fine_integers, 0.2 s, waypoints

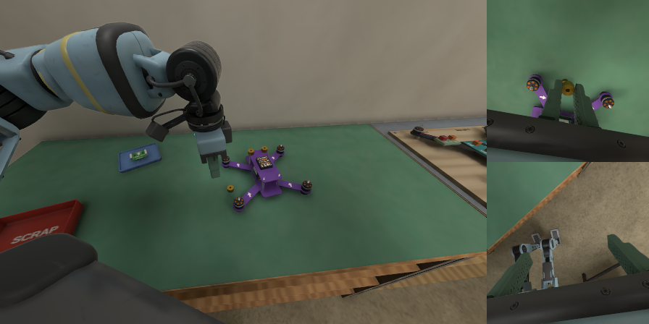R 365 -339 206, 0 0 -100, 0 -100 0, 110. L 449 180 100, 0 0 -100, 79 61 0, 17. Base. Head 19 44. Camera 218 27 377, 69 24 -69, 33 -95 0
36524,-33898,20583,-31412,-6,-12,11000,44919,17990,9996,-13907,-28140,57,1742,0,0,0,3317,7605

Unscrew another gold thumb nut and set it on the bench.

36544,-33902,20576,-31418,-6,-6,11000,44594,18935,7796,-17231,-26232,51,1259,-8,3,0,3311,7606
